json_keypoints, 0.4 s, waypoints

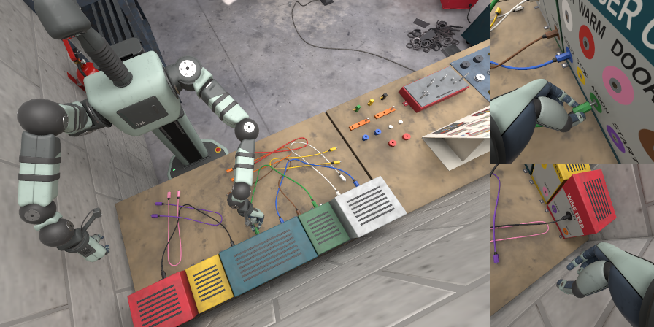R 491 -282 317, -40 -20 -89, 90 8 -42, 12, tips 12 22 104, 13 56 105, 5 37 63, -8 34 56. L 641 199 63, 58 -38 -72, 1 -88 47, 3, tips 13 -28 104, 13 -50 106, 5 -38 53, -8 -36 46. Base. Camera 732 197 1092, -35 8 -93, 41 91 -8
{"right": {"points": [539.3, -258.8, 424.4, 476.3, -283.6, 324.0, 505.6, -281.1, 310.2], "thumb": [12.3, 21.7, 104.4], "index": [12.6, 56.4, 105.1], "middle": [5.2, 37.0, 62.8], "ring": [-8.2, 34.1, 55.7]}, "left": {"points": [571.7, 244.4, 149.6, 641.6, 188.8, 68.6, 641.4, 209.4, 57.6], "thumb": [12.7, -27.9, 103.8], "index": [13.0, -50.1, 105.7], "middle": [5.3, -37.7, 52.8], "ring": [-8.3, -36.3, 46.5]}, "base": [0.0, 0.0, 0.000]}

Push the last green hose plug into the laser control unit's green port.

{"right": {"points": [541.1, -258.7, 423.5, 478.0, -283.7, 323.2, 507.4, -281.2, 309.4], "thumb": [12.1, 22.0, 104.4], "index": [12.4, 56.7, 105.1], "middle": [5.2, 36.9, 63.0], "ring": [-8.2, 34.2, 55.7]}, "left": {"points": [566.4, 245.6, 146.4, 637.2, 188.8, 66.9, 637.1, 211.5, 54.8], "thumb": [13.3, -25.5, 104.0], "index": [12.9, -51.6, 105.1], "middle": [5.3, -37.8, 52.8], "ring": [-8.3, -36.4, 46.4]}, "base": [0.1, 0.0, 0.000]}
